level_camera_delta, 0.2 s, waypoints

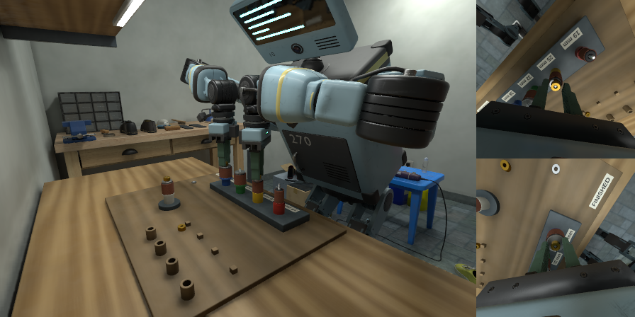R -48 198 733, -1 100 1, 34 -1 94, 27. L 46 198 601, 0 100 0, -33 0 -94, 27. Base. Camera 308, -1 25 97, 100 3 0

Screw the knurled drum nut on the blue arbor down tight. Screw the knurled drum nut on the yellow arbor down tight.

R500500500500445500500 L500500500500444500500
